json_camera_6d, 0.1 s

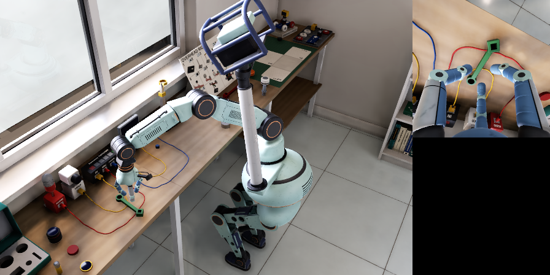R -312 232 1656, 0 77 64, -66 48 -58, 39, tips 0 -28 146, 24 14 146, -24 14 146. Base. Camera 1309, 0 -78 -63
{"arm": {"position": [-0.312, 0.232, 1.656], "rotation": [0.752, 0.421, -0.506, -0.659, 0.479, -0.580], "gripper": 0.039, "thumb": [0.000, -0.028, 0.146], "index": [0.024, 0.014, 0.146], "middle": [-0.024, 0.014, 0.146]}, "base": [0.000, 0.000, 0.000]}

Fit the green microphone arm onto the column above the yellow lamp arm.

{"arm": {"position": [-0.314, 0.254, 1.654], "rotation": [0.764, 0.414, -0.495, -0.645, 0.478, -0.596], "gripper": 0.039, "thumb": [0.000, -0.028, 0.146], "index": [0.024, 0.014, 0.146], "middle": [-0.023, 0.014, 0.146]}, "base": [0.000, 0.000, 0.000]}
